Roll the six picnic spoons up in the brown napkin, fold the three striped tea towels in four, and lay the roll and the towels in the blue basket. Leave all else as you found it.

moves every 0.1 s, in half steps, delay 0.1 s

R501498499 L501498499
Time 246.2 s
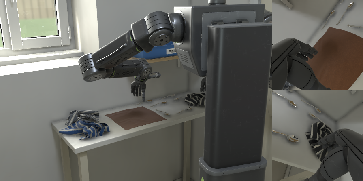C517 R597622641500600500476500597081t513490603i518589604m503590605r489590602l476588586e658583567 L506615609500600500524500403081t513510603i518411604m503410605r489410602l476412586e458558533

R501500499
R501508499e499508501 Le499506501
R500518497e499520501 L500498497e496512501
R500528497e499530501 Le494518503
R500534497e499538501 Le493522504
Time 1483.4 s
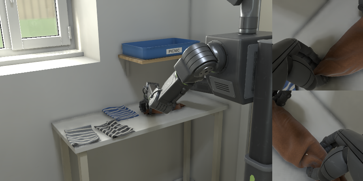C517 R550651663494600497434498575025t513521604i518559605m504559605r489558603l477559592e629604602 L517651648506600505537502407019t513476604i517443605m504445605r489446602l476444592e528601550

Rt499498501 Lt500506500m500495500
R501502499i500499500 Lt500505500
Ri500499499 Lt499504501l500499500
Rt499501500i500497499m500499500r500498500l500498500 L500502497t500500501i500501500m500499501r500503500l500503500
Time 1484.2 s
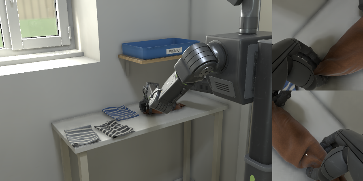C517 R550651663494600497434498575026t513520605i518558605m503559605r489557603l476557592e629604602 L517651648506600504537502407014t513471602i517447604m504442604r489445602l477443592e528601550

R501500499t501517495m500496499 L501500499t500497500i500502500r500503500l500503500
Rt500511498i500493499m500499500r501497499l500498500 Lt499503502r500503500l500503500
Rt500505499m500499500r501496499l501497500 Lt499505503i500499501r500503500l500503500
R500500497t500501500l501497500 L500502497t499505502m500501501
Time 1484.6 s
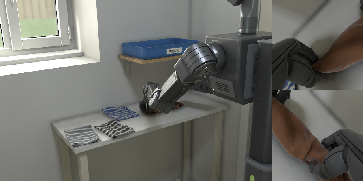C517 R550651663494600497434498575011t513530603i518553605m503555604r489553603l476555591e629604602 L517651648506600504537502407006t513466602i517449604m504445604r489448603l477447592e528601550

R500502497t500499500r500497500l501497500 Lt500504501r500502500l500502500
Rt500499501i500499500l500497500 Lm500501501r500502500l500502500
R500504497t500498501 Lt500503501l500502500
hold
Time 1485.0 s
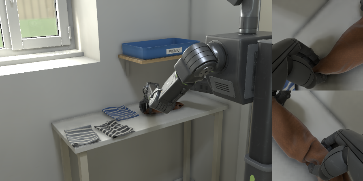C517 R550651663494600497434498575013t513528604i518552605m503555604r490550603l476552592e629604602 L517651648506600505537502407011t513470603i517448605m504446605r489451603l477449592e528601550

R501502499m500500501 Li500499501
Rt499498500 L500502497t500502500
Ri500501501r500501500l501501500 Lt500503500i500498500r500498500l500497500
Rt499497501i500502501m500501501r500504500l501504500 Lt500505501i500498500m500499501r500494500l500494500
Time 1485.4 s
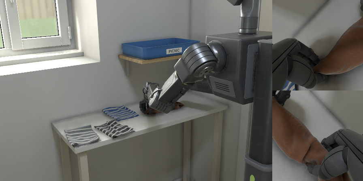C517 R550651663493600497434498575014t513527604i518552605m503554604r490550603l476552592e629604602 L517651648506600505537502407012t513471604i517447605m504446605r489451602l477450592e528601550

Rt499497501i500503500r500506500l501506500 Lt500505501i500497500r500493500l500493500
Rt500499501i500498500r500501500l500501500 Lt500502500i501500500m500501500r500497500l500497500
Rt500505499i500495499m500499500r500494500l500494500 Lt499502500i500501500m500501500
R500502497t500509497i499492498m500498499
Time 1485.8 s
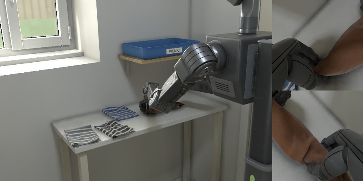C517 R550651663493600497434498575015t513526604i518554606m503554605r489554603l477556592e629604602 L517651648506600505537502407016t513474604i518446605m504446605r489445602l477444592e528601550

Rt500508498 Lm499500501l500501500
Rt500505499i500496499m500499500r500498499 Lt500495499i500503499m500501500r500505500l500505500
R501500499t500504499 Lt501489497i500505498m500502499
Rt500507498i500495499m500499500 L500500497t502484495i500508498m500504499
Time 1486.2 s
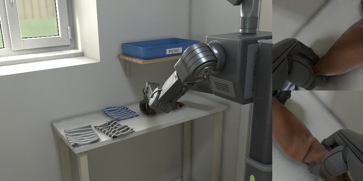C517 R550651663494600497434498575012t513528604i518551605m503553604r489548603l476551592e629604602 L517651648506600505537502407013t513473604i518448605m503446605r489448603l477447592e528601550

Rt501513496i499492498m500497500 Lt501487495i500506498
Rt501516495i499491497m500497499r500499500 L501500499i500504499r500501500l500501500
R500502497m500497499r500498500l500498500 Li499505498m500503499r500502500l500502500
Rt501514495i500490497m500497499 L501502499t501493498
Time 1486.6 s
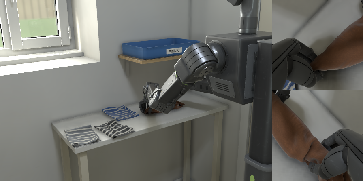C517 R550651663494600497434498575007t513531603i517550605m503551604r489549602l476551592e629604602 L517651648506600504537502407001t514463601i518451604m503449604r489451602l477450592e528601550

R500502497l501497500
hold
R501502499m500497499r500497499 Lt501492497i500507498m500503500r500501500l500501500
Rt501513495i499490496l501497499
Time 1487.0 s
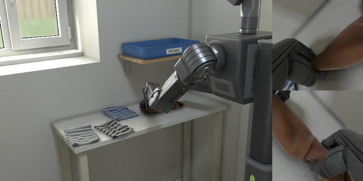C517 R550651663494600497434498575005t514532603i518550606m503550604r489548603l476550592e629604602 L517652648506600505537502407000t513463601i517450604m503450604r489453602l477451592e528601550

L500502497i500508498
Lr500501500l500501500
Rt501511496i500491497m500499500 Lm500503499
Rt500505499i500494499m500501501 Lt501491496i500508497r500501500l500501500
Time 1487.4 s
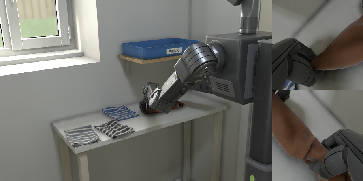C517 R550651663494600497434498575004t514532603i517550605m503549604r489547602l476548592e629604602 L517651649506600505537502407000t513463602i517451605m503451604r489454602l477452592e528601550

R501500499t500502500i500495499
Rt500503499
R501502499t500505499i499494498m500499500r501497500l501498500
Rt500507498
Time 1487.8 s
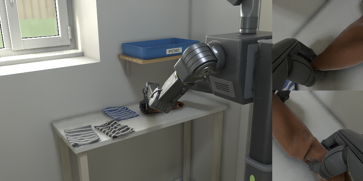C517 R550651663494600497434498575005t514531603i518549606m503550605r489547602l476548592e629604602 L517651649506600505537502407000t514463602i518451605m503451604r489454602l477453592e528601550

Rt500508498i500493498 L502500496
Rt500509497i500493497m500499499
Rt499504499i500495498m501500500
hold
